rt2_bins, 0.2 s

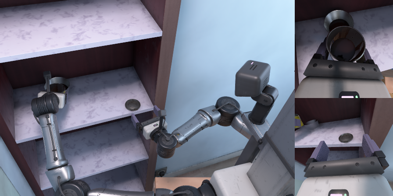R 444 264 57, 98 22 0, 22 -98 0, 94. L 603 606 89, 82 -15 -55, -26 -96 -12, 70. Base. Camera -239 496 915, 65 -23 -73, -27 -96 5

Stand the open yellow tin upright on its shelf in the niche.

0 128 128 128 128 128 128 0 109 112 114 109 113 124 92 128 128 128
